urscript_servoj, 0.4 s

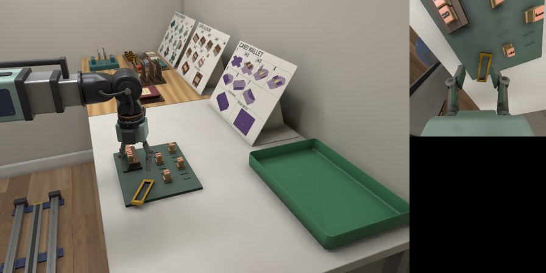R joints 95 89 44 24 0 -89 -73, 3 -526 879, 1 0 -100, -37 -93 0, 52. Torso joints 626. Base. Camera -765 -445 1367, 83 -30 -47, -35 -94 -2
servoj([1.6617, 1.5518, 0.044, 0.024, 0.0050, -1.5534, -1.2799])
rq_move(117)
set_torso([0.626])
set_base([0.000, 0.000, 0.0000])

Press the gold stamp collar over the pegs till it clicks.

servoj([1.7293, 1.5103, 0.047, 0.027, -0.0012, -1.5074, -1.1994])
